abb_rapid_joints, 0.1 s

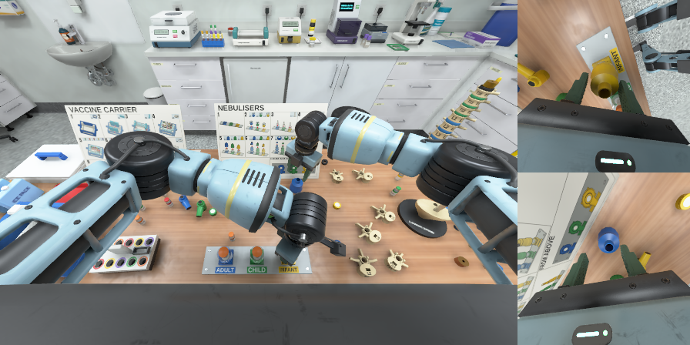R joints 100 24 -92 72 82 -80 -87, 581 -145 91, 0 2 -100, -69 -72 -1, 59. L joints 103 -3 -105 103 -102 78 -20, 311 -89 84, 0 0 -100, -78 62 0, 54. Torso joints 444. Base. Head 0 50. Camera 169 0 592, 64 0 -77, 0 -100 0
T_ROB_R: MoveAbsJ [100.4,23.8,-91.7,72.4,82.0,-79.8,-87.0], vmax, fine, tool0;
T_ROB_R: g_MoveTo 58.7;
T_ROB_L: MoveAbsJ [103.3,-3.2,-104.8,102.8,-102.1,78.3,-20.1], vmax, fine, tool0;
T_ROB_L: g_MoveTo 54.1;
Set_torso [444.0];
Set_base [0.0,0.0,0.0];
Set_head [0.0,50.3];

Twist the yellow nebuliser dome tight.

T_ROB_L: MoveAbsJ [101.2,-2.8,-103.1,102.7,-103.7,80.4,5.7], vmax, fine, tool0;
